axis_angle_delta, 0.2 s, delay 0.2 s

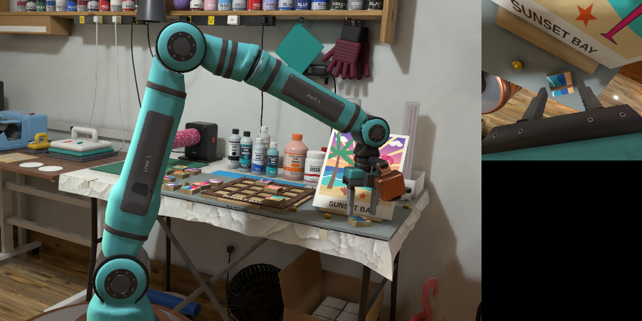R 643 -287 58, 0 0 -100, 91 -42 0, 58. Camera -438 -1140 440, 59 78 -19, 80 -60 5

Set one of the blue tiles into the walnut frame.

position: -0.1 0.2 -0.6
